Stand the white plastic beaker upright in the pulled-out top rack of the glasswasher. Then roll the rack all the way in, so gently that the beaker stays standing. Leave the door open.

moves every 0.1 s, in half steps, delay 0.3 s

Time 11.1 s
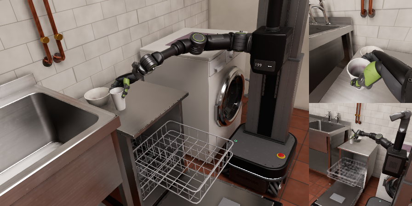C530 R440633512459574447421500562064t516513614i525596611m506588614r489589611l471598591e546599564

R584490411e508486483
R586494412
R586498415500498500500
R586506418
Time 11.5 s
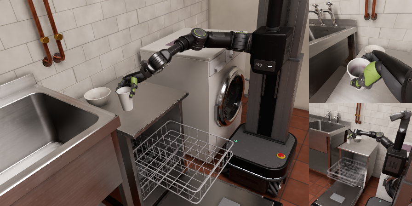C530 R452629498459574447421500561063t516513614i525596611m506588614r489589611l471597591e547593564

R586514418500496500500
R587530423500492500500
R585542429500486500500
R581554437500478500500
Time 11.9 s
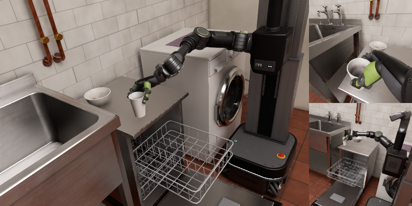C530 R466629484459574447421500561063t516513614i525596611m506588614r489589611l471597591e549591558

R578562444500472500500
R576574450498470499500
R572582458498470499500
R568588462500470500500
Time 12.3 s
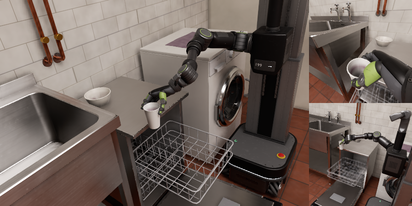C530 R484638468465574443415499552063t516513614i525596611m506588614r489589611l471597591e551591553

R566590466500470500500
R565592467500470500500
R565592467500472500500e501546483
R562590467500472500500e504548483
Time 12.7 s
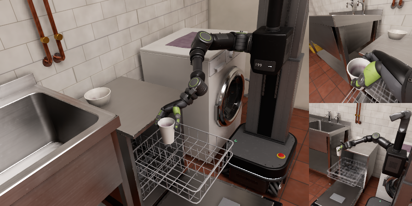C530 R497654460477574437406500534063t516513614i525596611m506588614r489589611l471597591e550595551

R559594471500472500500e508550473
R546594478500478500500
R532592485500488500500
R516578492
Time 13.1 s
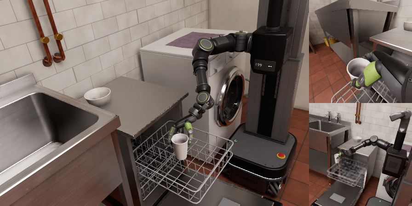C530 R509673453489574434401500516063t516513614i525596611m506588614r489589611l471597591e551603548

R508558496
R503532500
hold
hold
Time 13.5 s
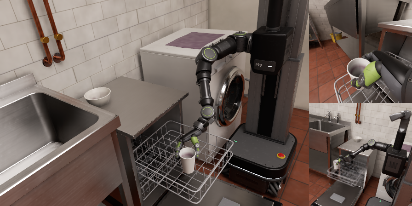C530 R515690450495575434400500508063t516513614i525596611m506588614r489589611l471597591e554613543

hold
hold
hold
R500496500
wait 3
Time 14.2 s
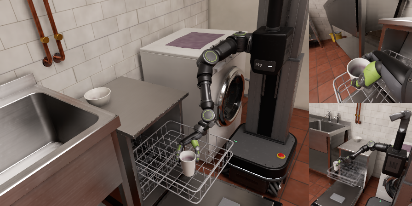C530 R515693450495574433400500508063t516513614i525596611m506588614r489589611l471597591e555616541

R502522501
R502546501t502507500r500499500
R503566502
R503564500
R503554500
R502540501t499506499i499499500
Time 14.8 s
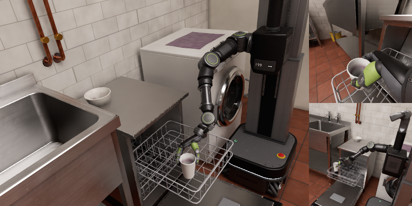C530 R515698450495575434400500508063t517513614i525596611m506588614r489589611l471597591e557619540

R502530501
R502526501
R502516501
hold
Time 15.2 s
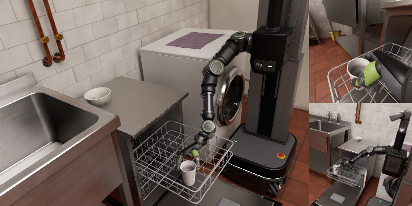C530 R515709450495574433400500508063t517513614i525596611m506588614r489588611l471597591e562628537

hold
hold
hold
Rt500505500i501500501m500496500
Rt500502500i500500501m500499500
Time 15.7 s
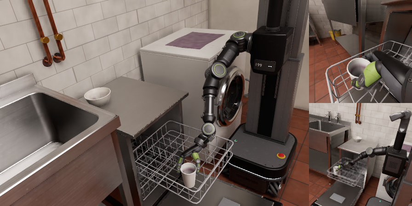C530 R515712450495574433400500508063t516513613i524596611m506588614r489588611l471597591e565631536

Rt500499500m500501500r500501500
Rt500499500m500502500r500502500
Rt500499500i500501500m500503500r500503500
Rt500499500m500503500r500503500
Rt500494500m500507500r500507500
